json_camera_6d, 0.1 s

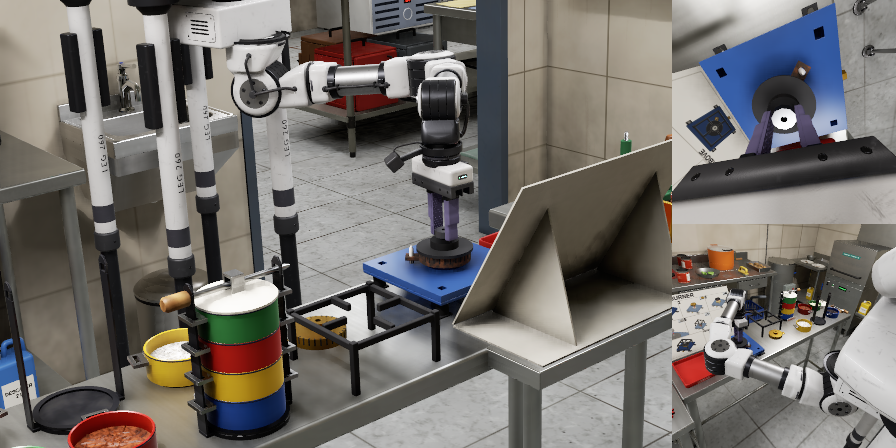R 182 10 1884, 7 94 34, -51 -26 82, 30. Camera 760, -5 -94 -34
{"arm": {"position": [0.182, 0.010, 1.884], "rotation": [-0.855, 0.228, -0.466, -0.515, -0.259, 0.817], "gripper": 0.030}}

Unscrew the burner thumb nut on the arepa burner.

{"arm": {"position": [0.182, 0.009, 1.885], "rotation": [-0.491, 0.326, -0.808, -0.869, -0.113, 0.482], "gripper": 0.000}}
